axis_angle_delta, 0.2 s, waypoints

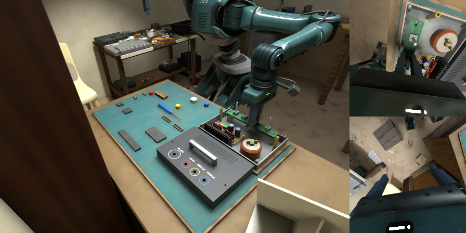R 357 -215 307, 0 0 -100, 0 100 0, 110. L 147 601 69, 1 0 -100, 91 41 1, 15. Base. Camera 501 1058 477, -16 -80 -58, -97 24 -6

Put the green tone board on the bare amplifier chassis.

right position: 0.0 0.0 0.1
left position: 0.0 0.0 -0.5; gripper: 0.7
base: 0.0 0.0 0.0
